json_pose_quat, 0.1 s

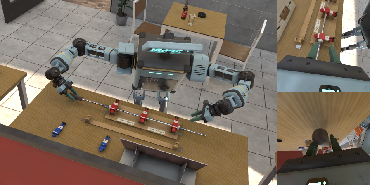R 285 -548 50, 20 69 -70, -96 27 0, 40. L 482 182 154, -19 -69 -70, -96 27 0, 36. Base. Camera 1619 -261 1274, -76 7 -65, -1 99 12
{"right": {"position": [0.285, -0.548, 0.050], "rotation": [0.311, -0.555, 0.735, 0.232], "gripper": 0.040}, "left": {"position": [0.482, 0.182, 0.154], "rotation": [0.311, 0.556, -0.734, 0.236], "gripper": 0.036}, "base": [0.000, 0.000, 0.000]}

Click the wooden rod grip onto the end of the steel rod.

{"right": {"position": [0.285, -0.547, 0.049], "rotation": [0.311, -0.557, 0.734, 0.233], "gripper": 0.050}, "left": {"position": [0.482, 0.183, 0.154]}}
